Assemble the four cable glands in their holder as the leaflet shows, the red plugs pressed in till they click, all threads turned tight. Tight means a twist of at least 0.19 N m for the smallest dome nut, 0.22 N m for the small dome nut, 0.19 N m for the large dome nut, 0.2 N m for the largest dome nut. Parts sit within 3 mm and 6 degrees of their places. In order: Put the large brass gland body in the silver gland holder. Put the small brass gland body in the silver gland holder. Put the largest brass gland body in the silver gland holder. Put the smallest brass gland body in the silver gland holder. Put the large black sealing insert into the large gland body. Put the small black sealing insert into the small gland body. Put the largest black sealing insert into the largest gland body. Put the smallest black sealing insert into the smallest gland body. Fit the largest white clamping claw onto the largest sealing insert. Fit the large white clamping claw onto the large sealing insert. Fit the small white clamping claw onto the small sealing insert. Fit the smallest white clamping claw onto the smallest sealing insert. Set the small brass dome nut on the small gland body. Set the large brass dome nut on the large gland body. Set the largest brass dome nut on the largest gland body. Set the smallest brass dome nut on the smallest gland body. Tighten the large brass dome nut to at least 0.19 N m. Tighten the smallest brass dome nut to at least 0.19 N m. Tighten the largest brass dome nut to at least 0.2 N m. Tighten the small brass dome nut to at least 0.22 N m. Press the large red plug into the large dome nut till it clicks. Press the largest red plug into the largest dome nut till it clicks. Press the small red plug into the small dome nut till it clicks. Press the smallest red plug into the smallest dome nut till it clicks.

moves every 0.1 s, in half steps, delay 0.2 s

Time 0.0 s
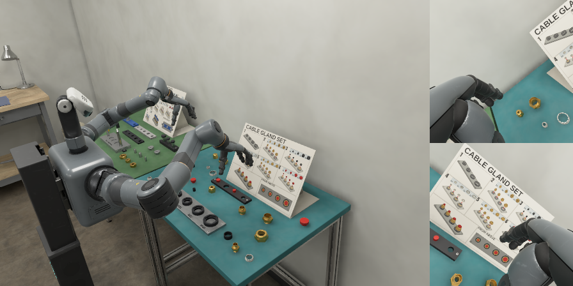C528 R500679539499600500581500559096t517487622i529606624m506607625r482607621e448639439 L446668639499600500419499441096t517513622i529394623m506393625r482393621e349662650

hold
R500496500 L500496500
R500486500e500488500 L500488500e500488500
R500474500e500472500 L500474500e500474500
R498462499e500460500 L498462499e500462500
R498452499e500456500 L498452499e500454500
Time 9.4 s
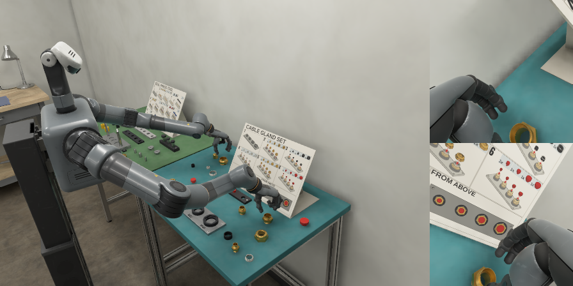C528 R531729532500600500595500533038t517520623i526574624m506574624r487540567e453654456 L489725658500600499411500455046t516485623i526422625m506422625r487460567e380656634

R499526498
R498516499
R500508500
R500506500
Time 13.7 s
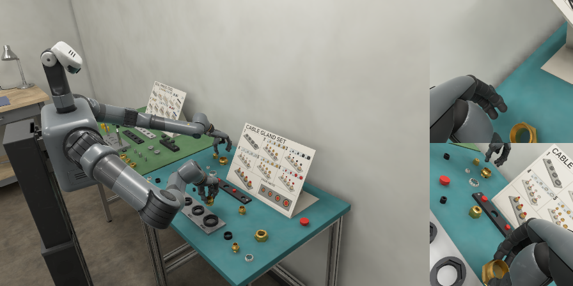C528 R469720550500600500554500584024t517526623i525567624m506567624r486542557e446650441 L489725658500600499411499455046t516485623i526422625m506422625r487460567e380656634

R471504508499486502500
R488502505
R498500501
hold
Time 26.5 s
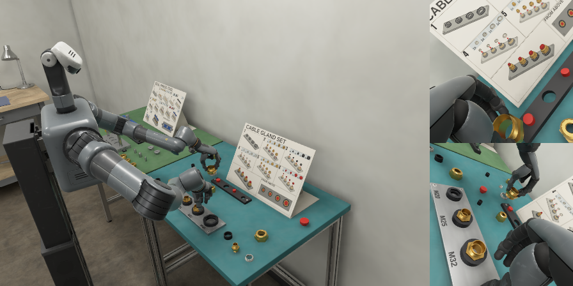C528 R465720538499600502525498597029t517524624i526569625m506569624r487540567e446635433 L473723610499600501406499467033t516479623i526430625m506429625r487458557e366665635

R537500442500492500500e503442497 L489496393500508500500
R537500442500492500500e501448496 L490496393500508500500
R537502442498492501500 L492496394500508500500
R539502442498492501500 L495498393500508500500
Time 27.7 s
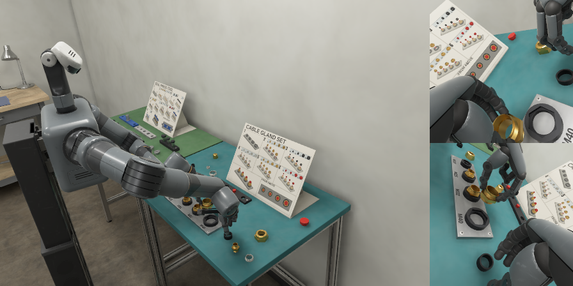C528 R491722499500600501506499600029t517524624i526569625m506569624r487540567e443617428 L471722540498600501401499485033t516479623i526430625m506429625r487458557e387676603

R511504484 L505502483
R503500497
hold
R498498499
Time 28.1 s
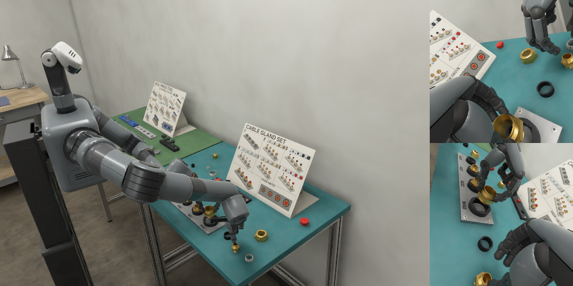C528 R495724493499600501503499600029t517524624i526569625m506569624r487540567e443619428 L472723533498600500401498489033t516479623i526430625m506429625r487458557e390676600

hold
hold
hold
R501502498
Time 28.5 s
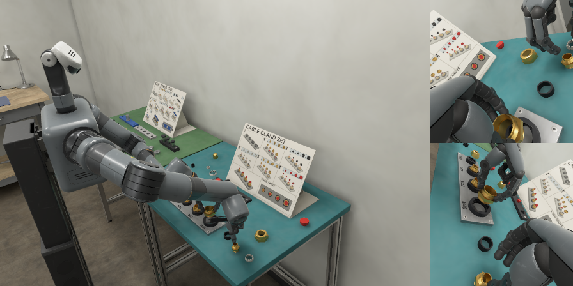C528 R495723493499600501503499600029t517524624i526569625m506569624r487540567e443619428 L472723533499600500401499489033t516479623i526430625m506429625r487458557e390676600

hold
R500500500
Lm500509497r500499500
hold
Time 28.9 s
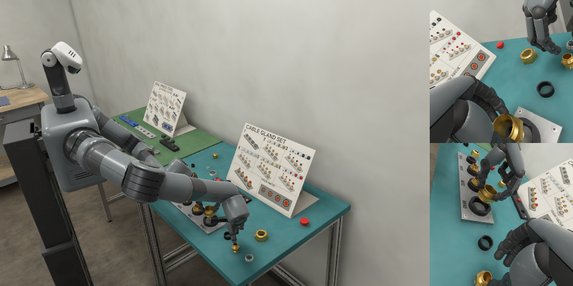C528 R495724493499600501503499600029t517524624i526569625m506569624r487540567e443619428 L472723533499600500401499489033t516479623i526430625m506429625r486458557e390676600

R499510502501498498500 L501506498501500498500
R499532502 L499518498503502497500
R499546502500498500500e516528517 L498526499504504495500
R502544501500498500500 L500524500504504495500
R504532501 L500520500
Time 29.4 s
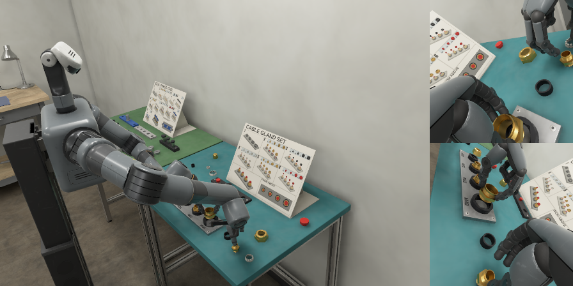C528 R495730493499600501502499600029t517524624i526569625m506569624r487540567e445622430 L472727532501600502400501490033t516479623i526430625m506429625r486457557e389676600

R498522499500498500500 L498516499501500498500
R498512501 L498514499
R498506499 L498512499
R500502500 L498512499
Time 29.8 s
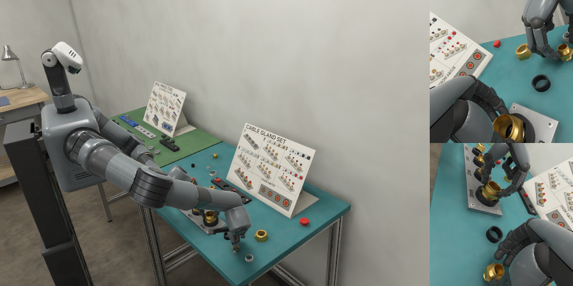C528 R496735493499600501500499600029t517524624i526569625m506569624r487540567e446626432 L472730532503600503400503491033t516479623i526430625m506429625r486457557e388677599

L500510500
L500506500
L500502500
hold
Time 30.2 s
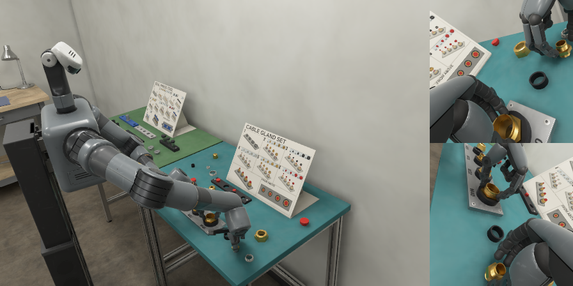C528 R496735494500600501500499600029t517524624i526569625m506569624r487540567e446626432 L472733532503600503400503491033t516479623i526430625m506429625r486457557e388678598

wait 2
Rt500504500i500498500m500498500 Lt500491499i500505499m500507498
Rt500506500i500496500m500496500 Lt500497500i500502500m500502500
Ri500495500m500496500 Lt500501500i500499500m500499500
Rt500505500i500495500m500496500 Lt500501500i500499500m500498500
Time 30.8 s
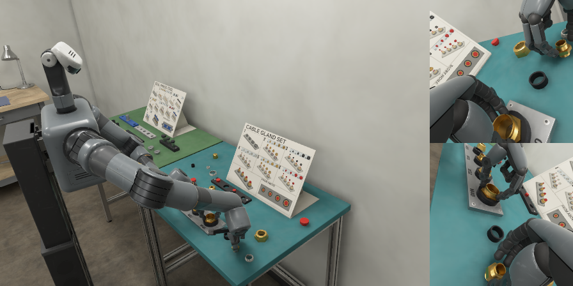C528 R496735494500600501500499600026t517526624i525568625m506568624r487540567e446626432 L472733532503600503400503491034t516479623i526430625m506429625r486457557e388678598

Rt500505500i500495500m500496500 L499502502t500502500i500498500m500497500
Rt500505500i500495500m500496500 Lt500502500i500498500m500497500
Rt501500500i500495500m500495500 Lt500504500i501494500m500495500r500501501
Rt500499499i500500499m500495500 Lt501503500r500501505
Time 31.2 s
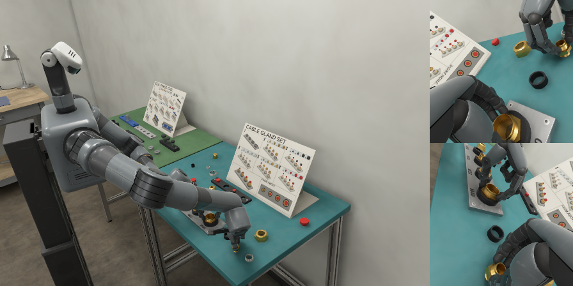C528 R496735494500600501500499600015t516531624i525562625m506563624r487540567e446626432 L472733532503600503400503491038t516482624i526428625m506426625r486457557e388678598

Rt501506498i500498499m500500499 Lt501501500m500498499r500501505
Rt501513497i500496499m500499499r500500498 Li500500499r500501505
Rt501513497r500500497 L500496500r500501505
R500494500i500494499m500496499r500500497 L500486500r500501504
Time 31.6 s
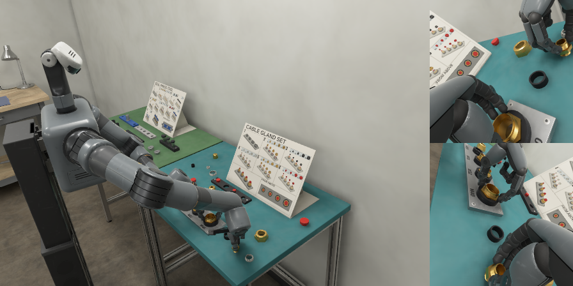C528 R496735494500600501500499600014t517531623i525561624m506561624r487540567e446626432 L472733532503600503400503491045t517484624i526422625m506423625r487458561e388678598

R500486500t501509498m500495498r500500497 L500476500r500501503
R500474500i499493498r500500497 L500470500e508490508
R500464500r500500497 L498468499
R498460501t501511497r500500497 L498468499
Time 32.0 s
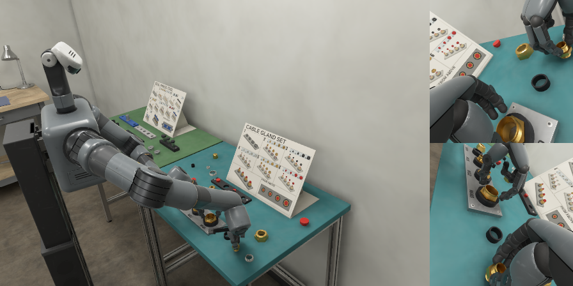C528 R496733493500600501500499600012t517533624i525561625m506562625r487540563e446625431 L472730532503600503400503491045t517484624i526423624m506423624r487460566e388677599

R499464502t501512496r500500497 L500470500
R500478500t501514495i499493497m500494497 L500482500
Rt502513496r500501498
R500498500 L500500500
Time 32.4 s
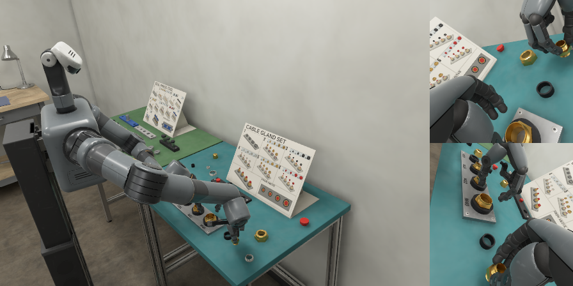C528 R495725494500600501500499600011t516533623i525561625m506562624r487540558e444620429 L472723532503600503400503491045t517484624i526423624m506423624r487460567e389676600

Rr500501499
hold
Rr500502499
hold
R499498502
hold
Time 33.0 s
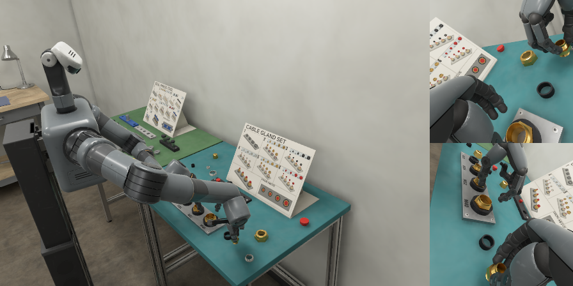C528 R495725494500600501500499600011t516533623i525561624m506561624r486543556e444620429 L472723532503600503400503491045t517484624i526423624m506423624r487460567e389676600

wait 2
Li500498501m500501500
Lt500507501i501491502m500509497
R500500500 Lt500517501i502482502m500525480
Lt500524499i502478499m500531461
Lt500521497i502482497m500519463
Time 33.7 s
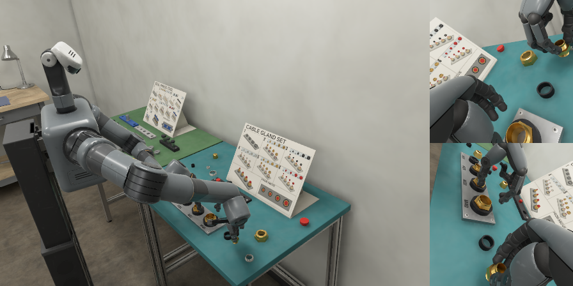C528 R496725494500600501500499600011t516533623i525561624m506561624r486543556e444620429 L472723532503600503400503491051t517492625i527412627m506436618r487460567e389676600

Lm500508476
Lm500501489
Lm500501494
hold
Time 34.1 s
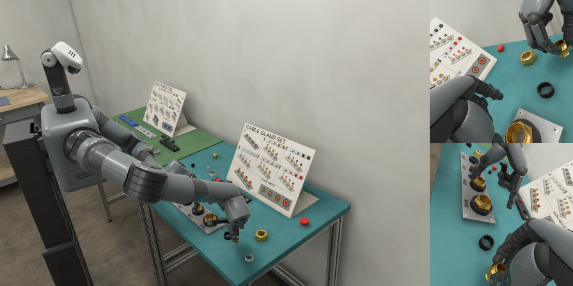C528 R496725494500600501500499600011t516533623i525561624m506561624r486543556e444620429 L472723532503600503400503491070t517511622i529395624m506456580r487460567e389676600

R499498502 L498500501t500491502i500502501
R492496512500498500500 L490500512500504500500t500486502i499507501m500500499
R483494524500494500500 L483500524500508500500t500484498i499511501
R472490540498488499500 L472500540500512500500t500488493i499512500
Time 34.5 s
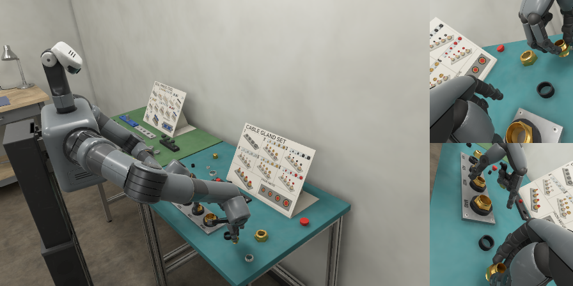C528 R495725494500600501500499600011t516533623i525561624m506561624r486543556e444620429 L472723533503600503400503491065t517508623i529396624m506456576r487460567e389676600

R464486554498486499500e509490511 L460500553500514500500t500489487i499512494e463494564
R454486568500484500500e515490514 L450502567499516502500t500489487i499512488e451488578
R449486579502484501500e516496517 L445504576499516502500t500489491i499512485e440484581
R443488584500486500500e519500522 L440504581499516502500t500491496i499510490e432480581
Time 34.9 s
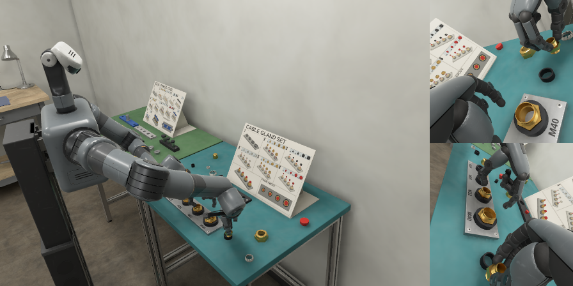C528 R488723506500600500490500599011t516533623i525561624m506561624r486543556e446618431 L463724544503600503400503503034t517487611i527417619m506456575r487460567e380675615

R443488584501486498500e520500524 L437506582501516502500t500497499i499509496e428472579
R441488583502484501500e523504529 L437506582501516502500t501497500i500503499e425462575
R441490583502484501500e527508537 L439506583499516502500t501500500e422452570
R443494584500486500500 L439508583499516502500t500497499i500502499m500500498r500500499e422446563
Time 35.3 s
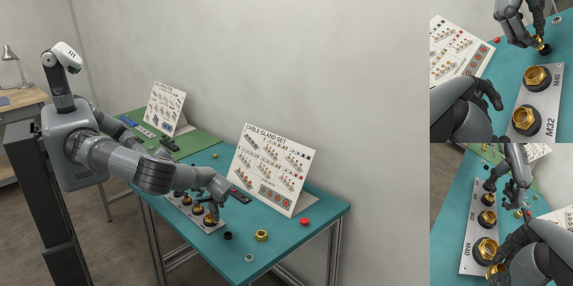C528 R477720522500600501480499598011t516533623i525561624m506561624r486543556e450619435 L452725560502600503401502513022t517480608i526428609m506456575r487460567e369671628

R443494586500486500500 L439510583499516502500t500499500i500502500m500501500r500500501e422440555
R443496586500486500500 L439508583499516502500t500499500i500503500m500500499r500500499e426432548
R443498586502484499500 L437510582499516502500i500500501m500500501r500500501e428426540
R441500583502484499500 L439510583499516502500e435424532
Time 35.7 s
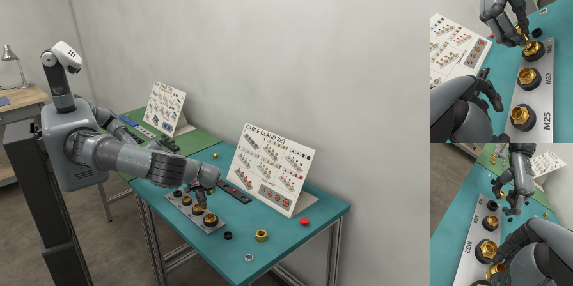C528 R463719543499600500468500595011t516533623i525561624m506561624r486543556e458621448 L437726580501600502404501527018t518478608i526430609m506457574r487460567e347656645

R443498584500486500500 L439510583501516502500e441422525
R443502584500486500500 L439510583500516500500t500501500e447420518
R443504584502486499500 L439512583499516502500
R443504586502484501500 L437512584499516502500
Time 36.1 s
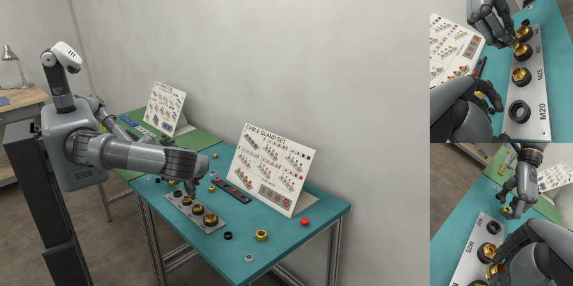C528 R452719559499600500458500591011t516533623i525561624m506561624r486543556e462625458 L425728596501600502407500537018t518477607i526429609m506456575r487460567e337643649

R445506584502484501500 L440510581499516502500
R450508575501486498500 L446510572499516502500
R455508564501486498500 L453508564499516502500
R466506549502488501500 L464506548499514502500
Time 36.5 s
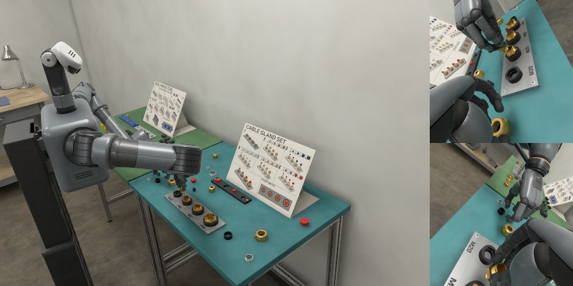C528 R439720577499600501448499585011t516533623i525561624m506561624r486543556e465632476 L412730614500600501412500548019t518478607i526429609m506456575r487460567e328626651

R478504533502490501500 L476504533499510502500
R489502518 L487502515501506502500
L495502505
hold
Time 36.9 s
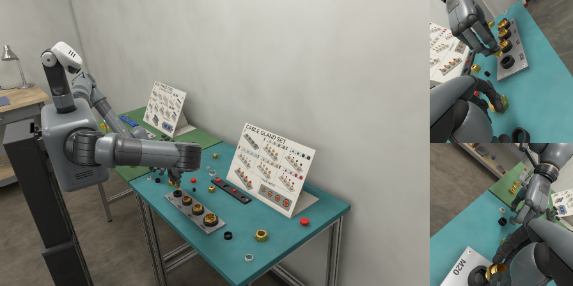C528 R433722587500600501441499580011t516533623i525561624m506561624r486543556e464636488 L405732624500600501417500556019t518478607i526429609m506456575r487460567e331615652

L499500498500500500500
hold
hold
R499514498e499502504 L500522500
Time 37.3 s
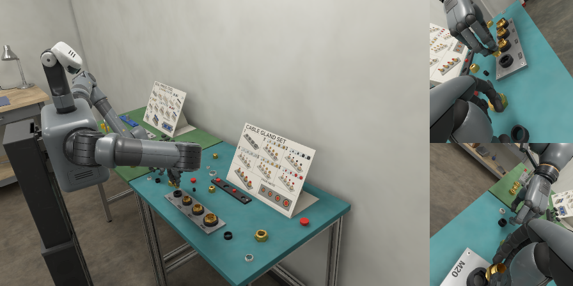C528 R432722587500600501441499580011t516533623i525561624m506561624r486543556e464636489 L404732624500600501417499557019t518478607i526429609m506456575r487460567e332614652

R497526495502502501500e498508501 L500542500
R497528495 L498544501
R497524495501502502500 L498534501
R499518498 L500524500500500500500
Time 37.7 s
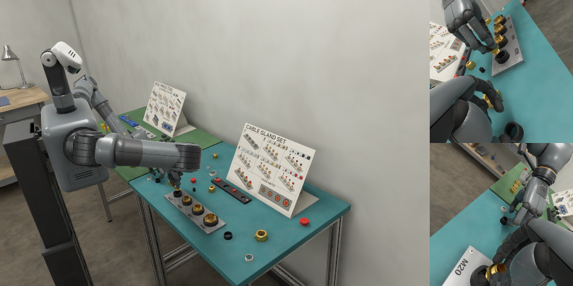C528 R432726586500600502441498581011t516533623i525561624m506561624r486543556e463638489 L404739624499600501418499557019t518478607i526429609m506456575r487460567e332621652

R499516498 L500516500
R501514498 L500510500
R501512498 L500506500
R500512500
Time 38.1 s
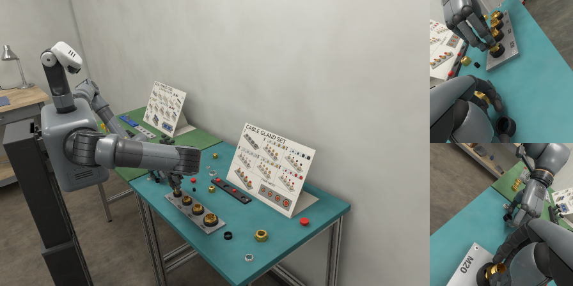C528 R432730586498600502442497581011t516533623i525561624m506561624r486543556e462640489 L404743624499600501418499557019t518478607i526429609m506456575r487460567e333624652

R500510500
hold
hold
R498502499t501509498i500495499m500495498 Lt500497500i500503500
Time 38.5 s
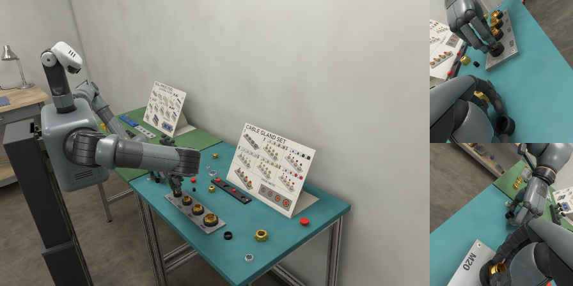C528 R432732586498600502442497581011t516533623i525561624m506561624r486543556e462642489 L404743624499600501418499557019t518478607i526429609m506456575r487460567e333625652

Rt500503499i500498499m500498499 Lt500495500i500505500
Rt500499500i500501500m500501500 Li500505500
Ri500502500m500502500 Li500505500
Rt500499500i500502500m500502500 Li500506500
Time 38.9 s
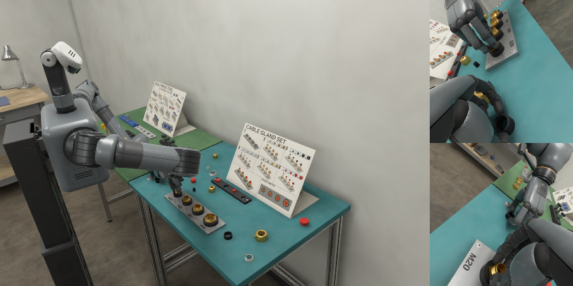C528 R432732586499600502442497581013t516532624i525561624m506561624r486543556e462642489 L404743624499600501418499557014t518475608i526433609m506456575r487460567e333625652

R500500500t500498500i500503500m500503500 Lt500502500i500502499r500500499
Rt500496500i500504500m500505500 Lm500500498r500500498
Lt500498499i500502499m500500497r500500497
Rr500500501 Lm500500497
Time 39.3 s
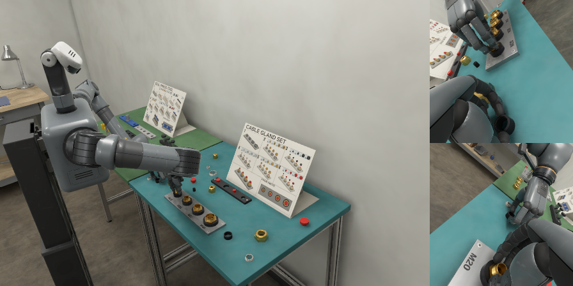C528 R432732586498600502442497581018t516530624i525564624m506564624r486543556e462642489 L404743624499600501418499557012t517475608i525437609m506456575r487460567e333625652

Rt501499500m500500501r500499505 Lm500500498r500499498
R500498500r500497506 Lt500499500i500502499
R500490500r500498507 L500498500m500500499
R500480500r500499505 L500496500i500503499r500500499
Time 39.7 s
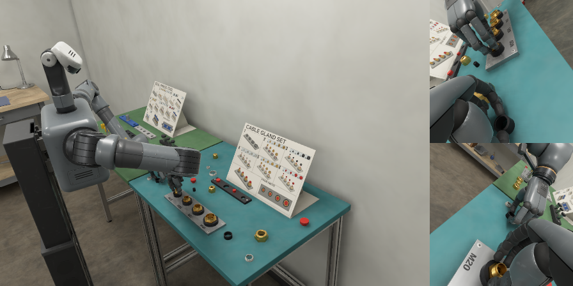C528 R432732586498600502442497581023t516527624i525566624m506567624r487542559e462642489 L404743624499600501418499557010t517473607i525437609m506456571r487459564e333625652

R501476498r500500504 L500492500
R501478498 L498486499
R500478500 L500474500
R500476500 L500466500
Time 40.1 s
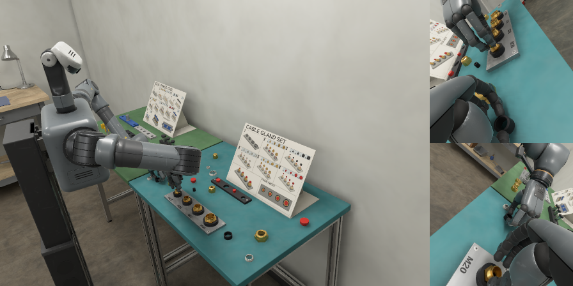C528 R432728586499600502442497581023t517527624i525567624m506567625r487540566e463639488 L404741624500600501418499557010t517473608i525438609m506456571r487459563e332623652

R500476500 L501464498
R500478500 L498466499
L500480500
R500496500 L501494498
